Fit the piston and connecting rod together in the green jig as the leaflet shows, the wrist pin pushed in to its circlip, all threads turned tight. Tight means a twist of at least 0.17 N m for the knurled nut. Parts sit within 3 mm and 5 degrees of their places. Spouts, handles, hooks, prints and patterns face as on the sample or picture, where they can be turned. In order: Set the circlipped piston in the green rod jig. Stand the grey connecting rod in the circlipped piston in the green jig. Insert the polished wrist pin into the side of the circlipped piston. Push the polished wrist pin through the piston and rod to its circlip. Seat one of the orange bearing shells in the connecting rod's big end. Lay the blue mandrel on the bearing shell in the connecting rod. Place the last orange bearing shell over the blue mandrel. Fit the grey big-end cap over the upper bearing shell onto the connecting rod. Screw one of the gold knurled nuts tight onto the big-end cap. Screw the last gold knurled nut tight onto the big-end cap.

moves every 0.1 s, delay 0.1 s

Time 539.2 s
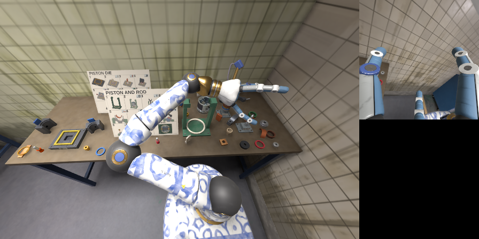C551 R568568330596507472472497404142t500418647i571541647m429541647e456587289

hold
B501495500
B504483500
B508467500
B510454500
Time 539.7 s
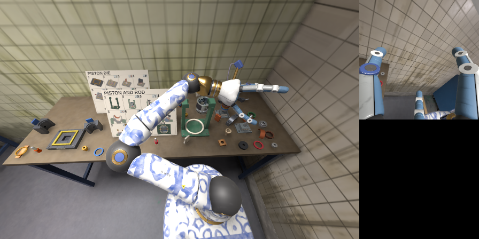C551 R568568330596506472473498404142t500418647i571541647m429541647e457587289

B511449500
B511452500
B509461500
B506475500
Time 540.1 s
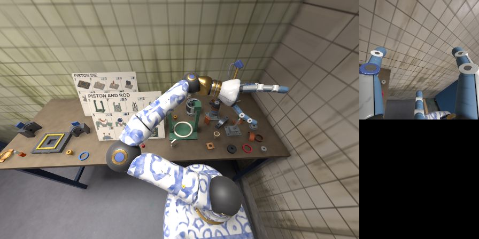C551 R567568330596507472472497404142t500418647i571541647m429541647e456587289

hold
hold
hold
hold
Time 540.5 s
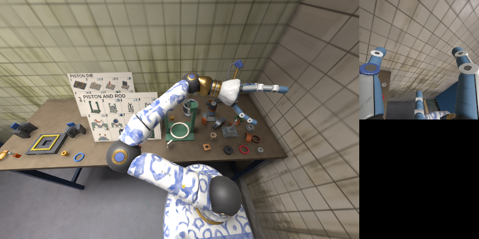C551 R568568330596506472472498404142t500418647i571541647m429541647e457587289

hold
hold
R495501507497500504500t500502500i499499500m501499500
R490502515494499509500t500507500i494497500m506497500
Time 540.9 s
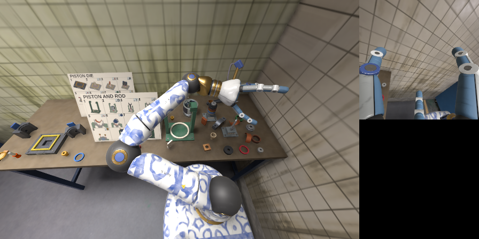C551 R567568331596508472472495404142t500419647i571541647m429541647e457586289

R485504523491498515500t500512500i490494500m510494500
R480505529489497519500t500504501i494497502m506497502
R477505535487495522500t500515503i479488504m521488504
R476506538487494523500t500499499i499499499m501499499
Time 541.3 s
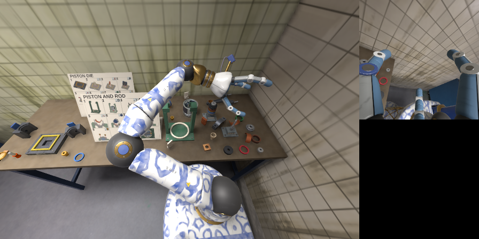C551 R558571343592528474481474405124t500429648i560535649m440535649e463573291

R475506538487493524500t500499499
R475507539487491524500t500496498i507504497m493504497
R475507539488489524500t500509501i489494501m511494501
R475507538489488523500t500525501i470483500m530483500
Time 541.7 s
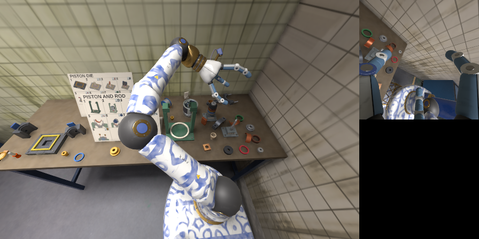C551 R547574359582552476505453412119t500431647i558533647m442533647e475562299

R475507538490487523500t500500499i502501499m498501499
R476509538490486523500
R477512536491485523500t500486498
R478515535492484523500
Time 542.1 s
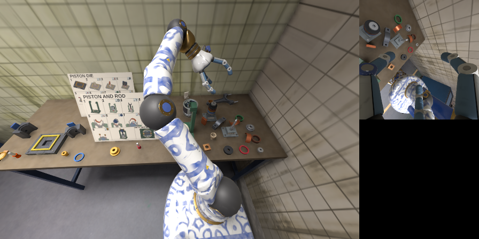C551 R535579375566573481537447424117t500432647i557533647m443533647e487558310

R479518533494483523500
R481522532495482522500
R481527530496481522500e522499515
R482530528497481522500
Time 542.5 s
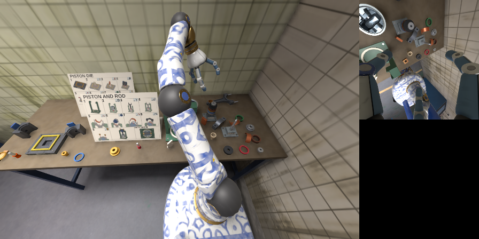C551 R526588388544589487570457443122t500431646i560534647m440534647e497559319

R483533527498480521500
R484535526500480520500
R485536526501480520500
R486534524502480519500
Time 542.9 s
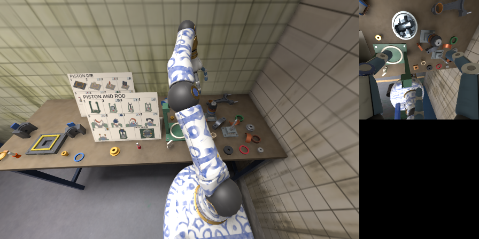C551 R518603399519598494592480468122t500431646i560534647m440534647e502560324

R489531519503482516500e503502504
R492528513504486513500e498503502
R495523508503491509500e494505501
R499517504
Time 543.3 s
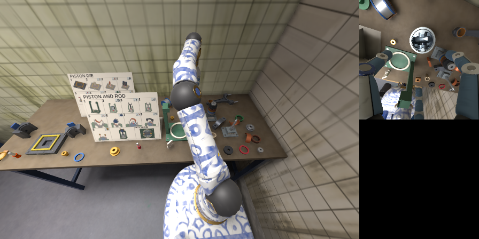C551 R514614405501600499599499488122t500431646i560534647m440534647e502562326

R500510501
hold
R500500500
hold
hold
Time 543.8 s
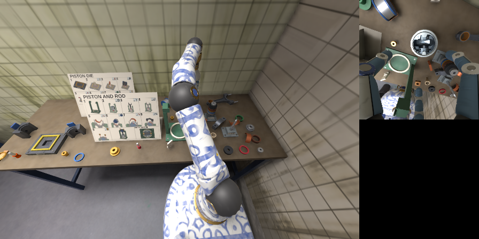C551 R514617406500600500599500488122t500431646i560534647m440534647e501562326

hold
R501511503
R502523507500499500500
R503536512
R503543513500499501500
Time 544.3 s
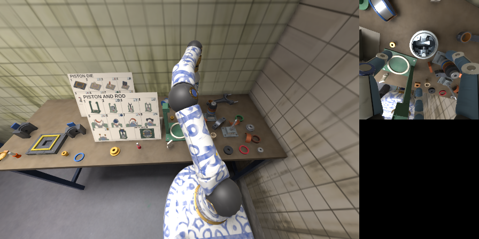C551 R514624408500600500599500489122t500431646i560534647m440534647e500566328

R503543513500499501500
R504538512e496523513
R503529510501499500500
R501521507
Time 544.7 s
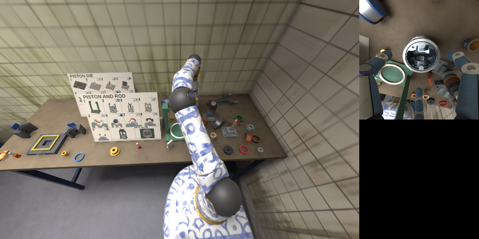C551 R516641413499600499599500490122t500431646i560534647m440534647e499575334

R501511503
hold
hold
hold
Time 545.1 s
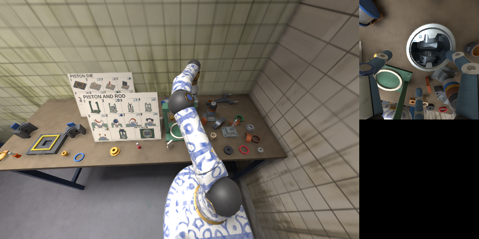C551 R516645414499600500600501491122t500431646i560534647m440534647e499577335

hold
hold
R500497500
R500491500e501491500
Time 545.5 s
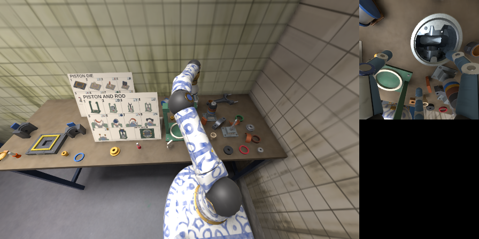C551 R516645414499600500600501491122t500431646i560534647m440534647e499577335

R500482500e501483500
R500477500e501479500
R500478500e500480500
R500482500e499481500
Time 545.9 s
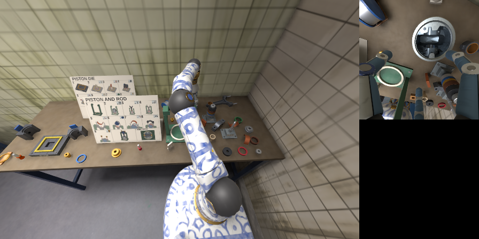C551 R516644414499600500600501491122t500431646i560534647m440534647e500576335

R500489500e499486501
hold
hold
hold
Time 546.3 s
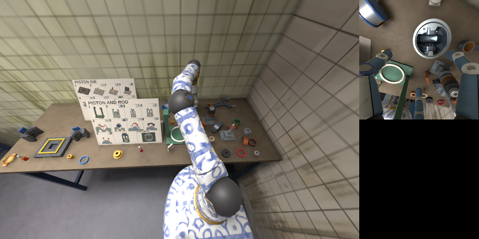C551 R516645414499600500600501491122t500431646i560534647m440534647e499577335

hold
hold
B504499500
B512497500
B521495500
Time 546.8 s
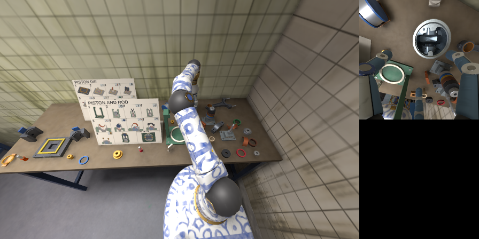C551 R516645414499600500600501491122t500431646i560534647m440534647e499577335

R501501501 B526494500
B525494500
B518496500
hold
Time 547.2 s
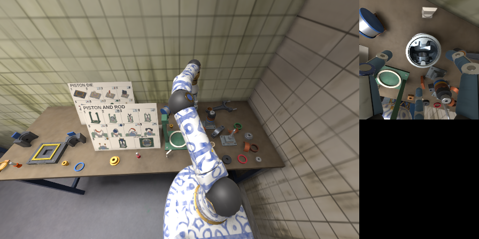C551 R516645414499600500600501491122t500431646i560534647m440534647e499577334

hold
hold
R500500500
hold
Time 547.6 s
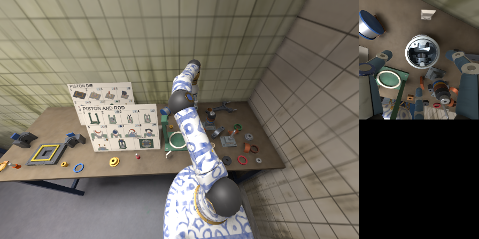C551 R516645414499600500600501491122t500431646i560534647m440534647e499577335

hold
hold
hold
R502509502t500498500i502501500m498501500
R504517504t500496500i503502500m497502500
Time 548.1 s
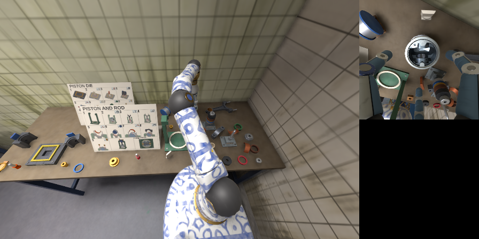C551 R516645414499600500600501491122t500431646i560534647m440534647e499577335

R504520505500500499500t500497500i503502500m497502500
R502517503
R500509501
R500503500
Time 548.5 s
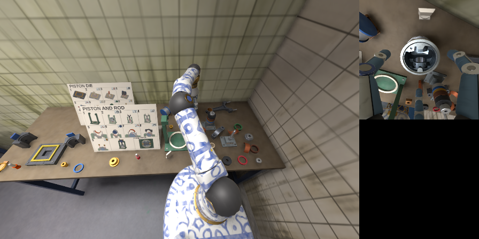C551 R517653416500600500600500491129t500427646i563536647m437536647e499581337

hold
hold
hold
R501510501
R501521503500500501500
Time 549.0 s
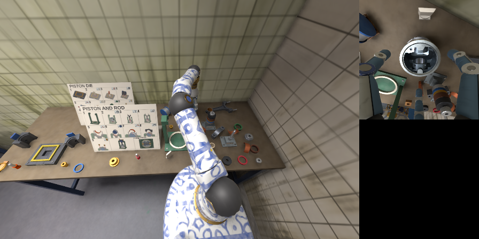C551 R517654416500600500600500491129t500427646i563536647m437536647e499582337

R501526503
R501526502
R501525500
R500525500
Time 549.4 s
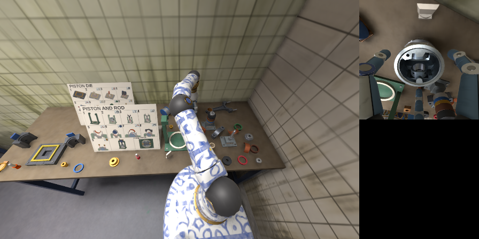C551 R517665417499600500600501491129t500427646i563536647m437536647e499587339

R500522500
R500518500
R500511500
hold
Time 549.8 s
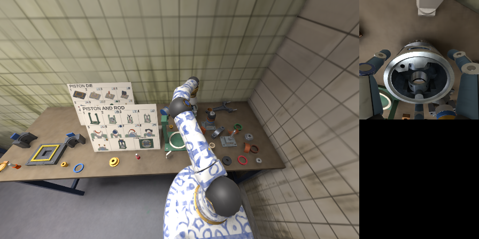C551 R517674417499600500600501491129t500427646i563536647m437536647e498591340

hold
Rt500505500i497499500m503499500
Rt500508500i496498500m504497500
Rt500506500i496497500m504497500
Ri496497500m504497500
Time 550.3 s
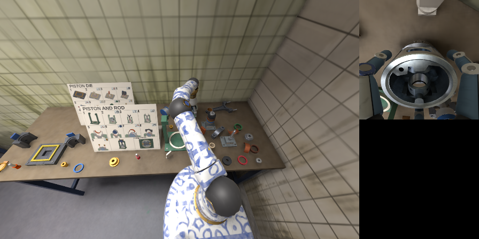C551 R517674417499600500600501491121t500433646i560535647m440535647e498591340

Ri496497500m505498500
Rt500501500i495498500m505498500
Rt500502500i495498500m505498500
Rt500503500i495498500m505497500
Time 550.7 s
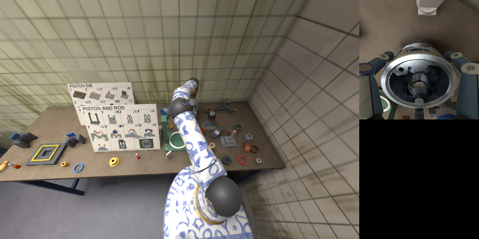C551 R517674417499600500600501491111t500435646i555532646m446532646e498591340

Rt500503500i495497500m505497500
Rt500503500i500499500m505497500
Rt500504500m505497500
Rt500499500m505497500
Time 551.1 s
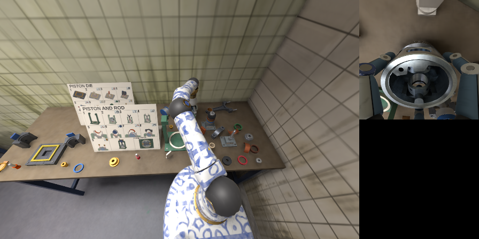C551 R517674417499600500600501491105t500438646i554531646m451528646e498591340

Rm505497500
Rm505497500
Rm504497500
Ri499500500m504497500
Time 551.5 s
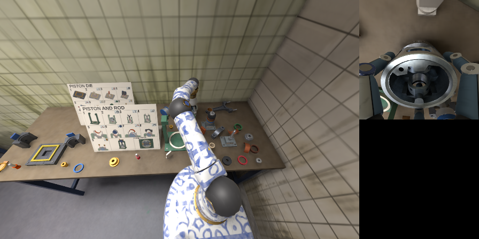C551 R517674417499600500600501490101t500436646i554531646m457525646e498591340

Rm504497500
Rm504498500
Rm504498500
Rm504498500
Rm504498500
Rt500518500i482489500m516491497
Rt500533497i464479495m532482489
Rt500543492i451472486m544475478
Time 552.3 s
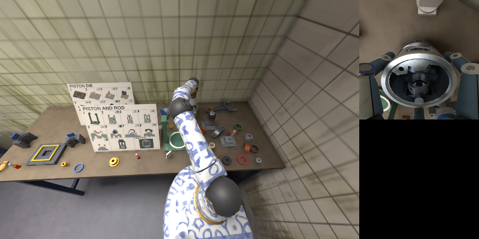C551 R517674417499600500600501491096t500439647i553531646m461523646e498591341

Rm544474477
Ri451471486
hold
Rt500539493
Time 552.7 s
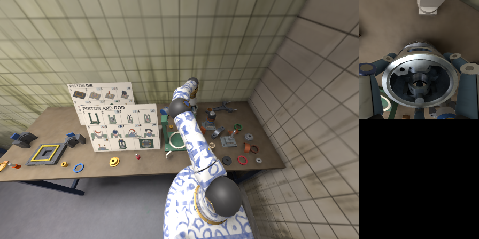C551 R517674417500600499600500491096t500440646i553531646m460523646e498591341

hold
Rt500530496i462477493m535479486
Rt500510500i487492500m513492498
Rt500499500i501500500m499500500
Rt500499500i501501500m499501500
Rt500499500i501501500m498502500
Rt500499500i502501500m497502500
Rt500496500i505503500m492505500
Rt500492500i509504500m482511500
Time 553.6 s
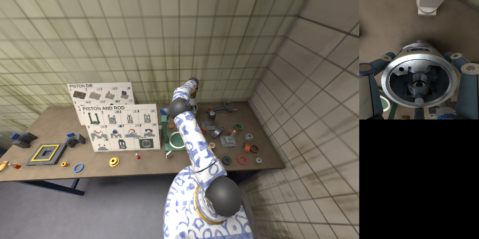C551 R517674417499600500600501491103t500436646i556533646m457525646e498591340

Rt500494500i506503500m482510499
Rt500499501i502500500m489506500
Ri498498500m497501500
Ri497498500
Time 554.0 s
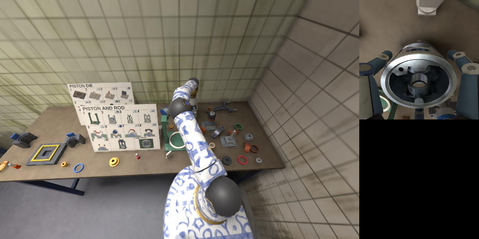C551 R517674417499600500600501491120t500433647i560534646m442534647e498591340

Rt500501500i497498500
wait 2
R500501500
R500503500
R500505500
R500505500
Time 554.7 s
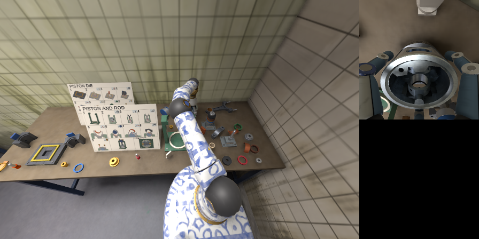C551 R517675417499600500600501491118t500433647i558533646m442534647e498591341

R500504500
hold
hold
hold
